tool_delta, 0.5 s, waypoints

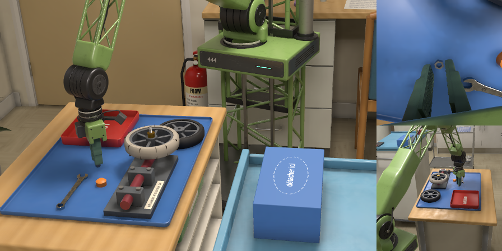R -305 844 1524, 0 100 0, 37 0 -93, 20. Base. Camera 1600, -3 44 90, 100 6 0

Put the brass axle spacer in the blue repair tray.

R546525410500500500515
